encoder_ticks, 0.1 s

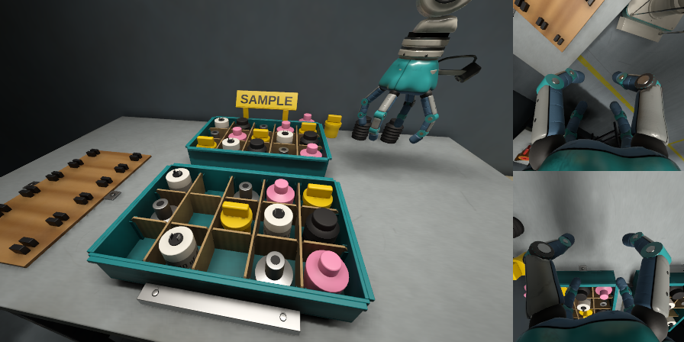R joints 63 88 -79 111 91 -69 -65, 389 -429 118, -1 0 -100, -22 98 0, 88, tips 0 -51 123, 51 0 123, 0 51 123, -51 0 123. L joints 74 86 -74 118 -84 80 -72, 391 365 198, 1 0 -100, -50 -87 0, 56, tips 0 35 123, 35 0 123, 0 -34 123, -35 0 123. Torso joints 523. Base. Head -23 37. Camera 156 -34 281, 74 -31 -60, -39 -92 0
2770,3051,1151,3316,3078,1258,1305,88,0,-51,123,51,0,123,0,51,123,-51,0,123,2889,3030,1203,3394,1095,2957,1229,56,0,35,123,35,0,123,0,-34,123,-35,0,123,523,0,0,2048,1787,2466

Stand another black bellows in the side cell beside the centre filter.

2755,3048,1161,3175,3122,1255,1156,89,0,-52,123,51,0,123,0,51,123,-51,0,122,2889,3029,1203,3393,1095,2957,1228,56,0,35,123,34,0,123,0,-34,123,-35,0,123,523,0,0,2048,1787,2466
